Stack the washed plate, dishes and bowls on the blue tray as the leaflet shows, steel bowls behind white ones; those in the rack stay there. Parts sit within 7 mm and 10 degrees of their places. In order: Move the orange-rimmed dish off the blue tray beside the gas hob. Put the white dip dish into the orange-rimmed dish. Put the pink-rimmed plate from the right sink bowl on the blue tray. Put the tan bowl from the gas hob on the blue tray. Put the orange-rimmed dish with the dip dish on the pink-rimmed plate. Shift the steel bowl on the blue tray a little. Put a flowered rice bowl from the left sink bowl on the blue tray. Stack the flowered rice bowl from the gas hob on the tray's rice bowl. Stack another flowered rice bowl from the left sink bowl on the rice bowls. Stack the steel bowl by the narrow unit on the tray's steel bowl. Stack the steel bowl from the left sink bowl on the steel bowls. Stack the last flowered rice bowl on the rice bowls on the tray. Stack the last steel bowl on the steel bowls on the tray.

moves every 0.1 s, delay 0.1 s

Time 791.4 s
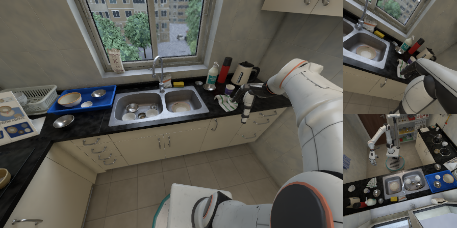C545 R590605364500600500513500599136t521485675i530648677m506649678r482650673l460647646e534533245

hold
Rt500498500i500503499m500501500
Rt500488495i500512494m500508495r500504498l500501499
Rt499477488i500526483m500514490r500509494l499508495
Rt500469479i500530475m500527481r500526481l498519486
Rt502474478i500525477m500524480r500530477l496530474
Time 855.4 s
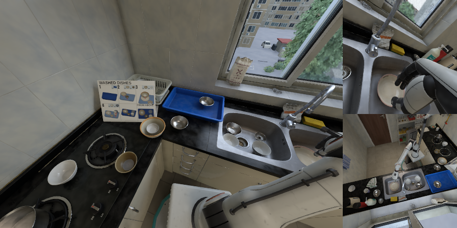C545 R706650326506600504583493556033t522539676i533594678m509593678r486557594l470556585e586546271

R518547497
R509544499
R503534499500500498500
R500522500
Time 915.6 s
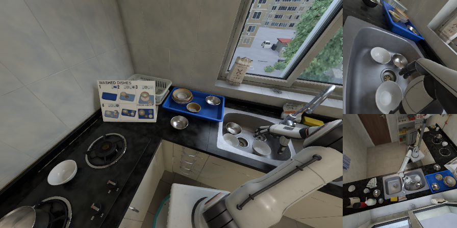C545 R660671352500600499450501587133t521489677i534644678m509643678r486558593l470555585e599561285

hold
R499509500501501500500
R499520500
R499529499
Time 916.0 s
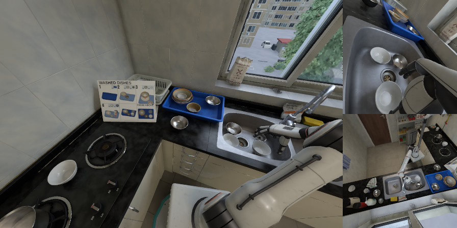C545 R660672352500600500451500587133t521489677i534644678m509643678r486558593l470555585e599562285

R499530499
R499523499
R499516499
R499507500
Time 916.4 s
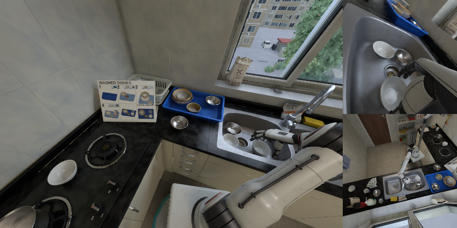C545 R660684352500600500451500587133t521489677i534644678m509643678r486558593l470555585e603567287

hold
hold
R499498499
hold
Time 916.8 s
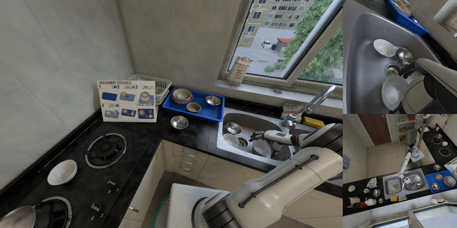C545 R660686352500600500451500587133t521489677i534644678m509643678r486558593l470555585e603567287

hold
Rt500505500i500495500m500495500
hold
Ri500495500m500495500
Rt500504500i500495500m500495500
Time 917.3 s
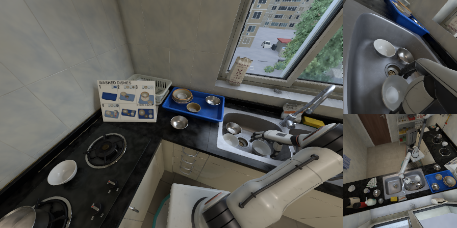C545 R660686352500600500451500587123t521494677i534639678m509639678r486558593l470555585e603567287

Rt500504500i500495500m500495500
Rt500505500i500496500m500495500
Rt500504500i500501500m500495500
Rt500504500i500501500m500495500
Rt499500500i500499500m500499500
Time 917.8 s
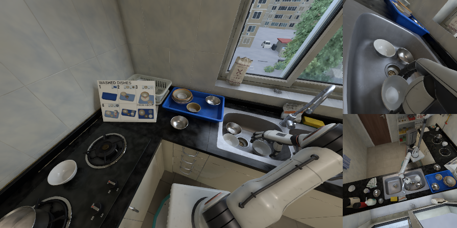C545 R660686352500600500451500587113t522500677i534635678m509633678r486558593l470555585e603567287

Rt500506501i500496500m500497500r500500499l501500499
Rt500512501i500493501m500495500r500500496l501501496
Rt501516501i499493501m500493500
R499492500i499493501m500493500r500500496l501501496
R499481500i499492501m500491500r500500496l501501496
R499466500t500514501r499500496
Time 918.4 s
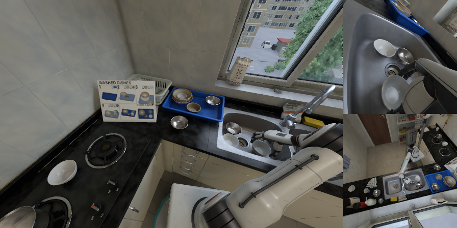C545 R660686352500600500451500587109t522502677i534633678m509632678r486558589l470556581e603567287

R499454499r499501496l500501497
R500447500r500501496l500501497
R500444500
R498443499m500492500r500501496l500501497
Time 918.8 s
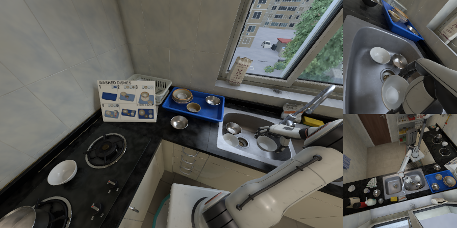C545 R660668352501600501451500587109t522502677i534632678m509632678r486558584l470558577e597560284

R495444499
R488447498r499501497l500501497
R477451496
R466459494r499502499l500501499
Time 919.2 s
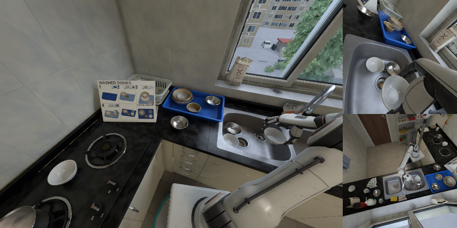C545 R657645352501600501451500587109t522502677i534632678m509632678r486559580l469559573e590552280

R457468493
R451477492
R447484492
R446491492
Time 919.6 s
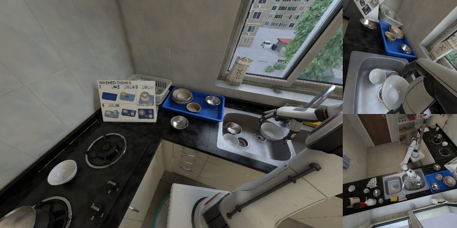C545 R640631349501600501451500587109t522502677i534632678m509632678r485561580l469560572e574541274

R446496492
R446498495
R445499501
R445499508
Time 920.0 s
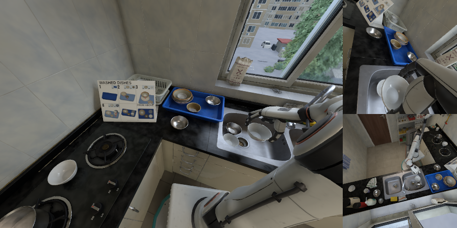C545 R617628346501600500451500587109t522502677i534632678m509632678r485561580l469560572e556534265

R449499516
R453499525
R458499534
R464499542
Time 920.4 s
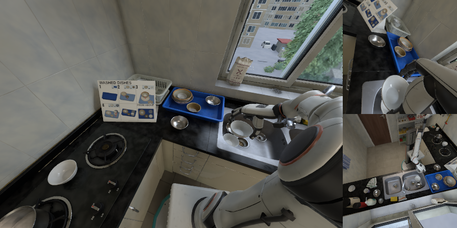C545 R595629353501600500451501587109t522502677i534632678m509632678r485561580l469560572e545532259

R472499547
R479500549
R483500551
R485500552
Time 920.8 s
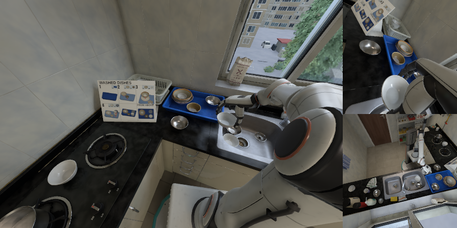C545 R583629372501600498451502587109t522502677i534632678m509632678r485561580l469560572e548533266

R486500554
R487502553
R487504552
R489507543
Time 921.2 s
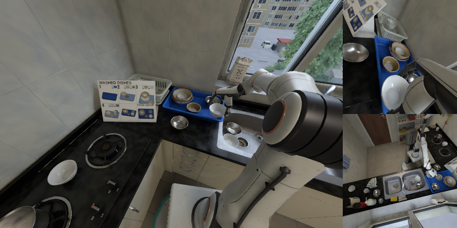C545 R576629395500600498451502587109t522502677i534632678m509632678r485561580l469560572e553537281

R493511529
R496510517
hold
hold
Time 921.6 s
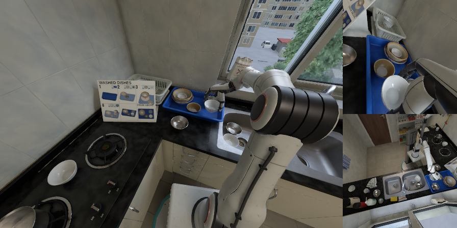C545 R572633409500600498451501587109t522502677i534632678m509632678r485561580l469560572e556542292

hold
hold
Rt499515500i500493500
hold
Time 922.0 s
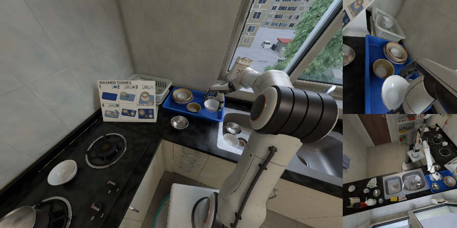C545 R572634409500600500451500587109t522502677i534632678m509632678r485561580l469560572e556542291

R501499499
R502499499
hold
hold
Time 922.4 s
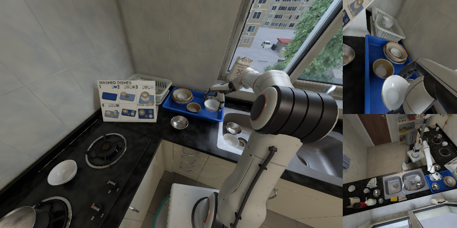C545 R573634409500600500451500587108t521502676i534632678m509632678r485561580l469560572e556542292

hold
R500510498
R500522498
R501530498
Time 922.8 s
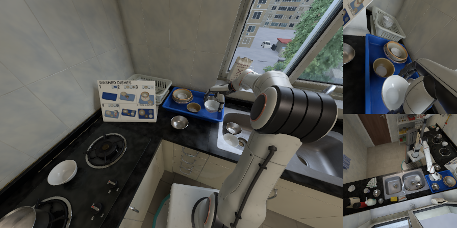C545 R573637409500600500451500587108t521502676i534632678m509632678r485561580l469560572e556542292

R501528498t501515501
R500520498
R500512499
R500504499
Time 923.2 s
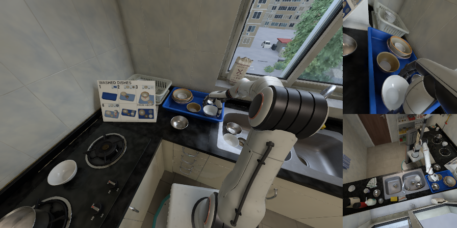C545 R573648409500600500451500587108t521502676i534632678m509632678r485561580l469560572e557544295

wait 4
R500499499t501511501i499495501m500494500
Rt500504500i500498500m500498500
Rt500499500i500501500m500501500
Rt500499500i500501500m500501500
Rt500498500i500502500m500502500
